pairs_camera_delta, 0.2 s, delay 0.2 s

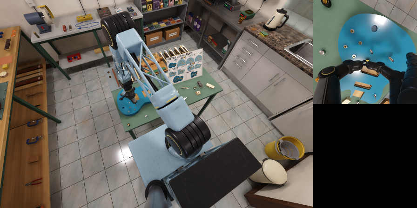R -238 -35 1184, -2 47 88, -72 -62 31, 7, tips 0 -17 158, 30 116 164, 0 13 161, -30 117 164. Camera 1118, 0 -49 -87

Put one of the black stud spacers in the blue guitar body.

position x=-31 y=+5 z=+19 rotation rx=+0.0 ry=-0.6 rz=-1.1 grip=-7 thumb thumb_x=+0 thumb_y=+1 thumb_z=-1 index index_x=+0 index_y=+0 index_z=+0 middle middle_x=+0 middle_y=-2 middle_z=-2 ring ring_x=+0 ring_y=+3 ring_z=-2
